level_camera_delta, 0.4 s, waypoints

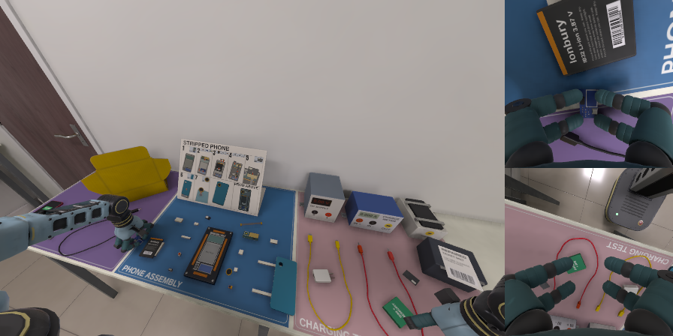R 390 515 68, 0 100 0, -100 0 -7, 35, tips 19 -26 110, 19 26 110, -19 26 111, -19 -26 110. L -458 650 363, -1 100 0, -43 0 -90, 13, tips 19 14 109, 19 -15 109, -19 -15 109, -19 14 109. Base. Camera 645, 0 61 80, 100 0 0

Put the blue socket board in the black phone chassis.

R500500499500500500499t500500500i500499500m500500500r500501500 L577441471500494500487t500498498i500504498m500504497r500496497 B500500500
